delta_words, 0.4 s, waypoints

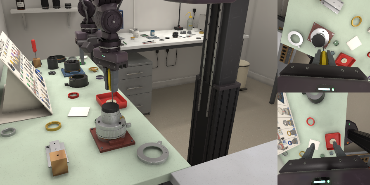R -191 289 980, -1 100 0, 92 1 40, 62. L -85 303 734, 0 100 -1, -72 1 69, 20. Base. Camera 471, 0 40 92, 100 -1 0

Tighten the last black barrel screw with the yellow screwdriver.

R right 0 L left 1 down 1 away 3 tipaway 1 cw 55 close 19 B500500500
